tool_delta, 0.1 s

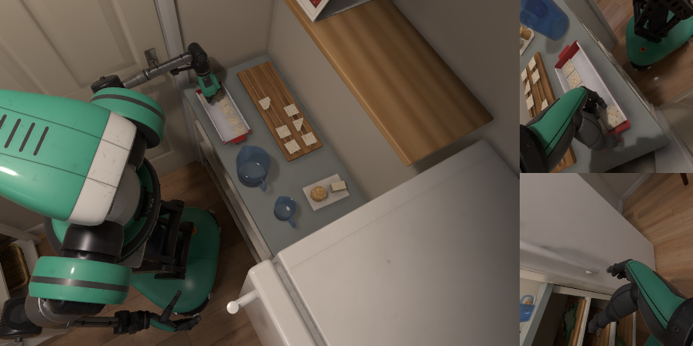R -163 1323 5, 74 11 66, 59 36 -72, 96, tips 15 -12 123, 21 106 124, 4 106 125, -13 107 122, -28 104 102. L -143 1214 837, -12 91 39, -46 -40 79, 38, tips 16 -10 124, 15 -83 125, 6 -44 74, -10 -40 66, -21 -39 59. Base. Camera 2089, 7 93 37, 100 -7 0

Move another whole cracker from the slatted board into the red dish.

R500500500t500500500 L500504498500500500499t500500500i500500500m500500500r500500500l500500500 B500500500
